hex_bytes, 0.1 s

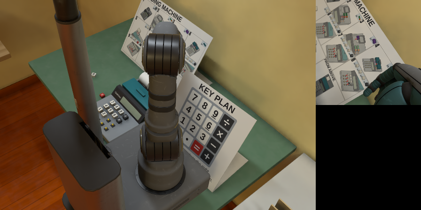R 75 859 971, -1 100 0, 50 1 87, 16, tips 13 19 104, 13 59 106, 6 37 62. Base. Camera 1101, 1 75 66, 100 -1 0

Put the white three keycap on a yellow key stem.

6E68A98498038007E6CCE800800800800800800800800800800800800
